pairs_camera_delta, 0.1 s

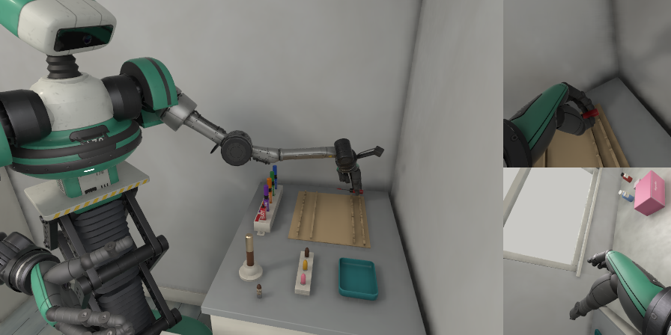R -174 150 428, 97 -26 5, 21 66 -72, 96, tips 15 -12 123, 21 106 124, 4 106 125, -13 107 122, -28 104 102. L 376 80 1149, 27 90 35, -24 41 -88, 11, tips 15 -34 124, 24 -59 126, 6 -60 125, -10 -40 61, -21 -40 55. Base. Camera 610, -4 -91 -42

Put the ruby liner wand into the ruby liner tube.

R: position x=+0 y=+0 z=+0 | L: position x=+0 y=+1 z=+0 grip=-11 thumb thumb_x=+2 thumb_y=-12 thumb_z=-4 index index_x=-1 index_y=+7 index_z=-2 middle middle_x=+0 middle_y=+5 middle_z=-2 ring ring_x=+0 ring_y=-1 ring_z=-3 little little_x=+0 little_y=+0 little_z=-2 | base forward=+0 left=+0 turn_left=+0.0
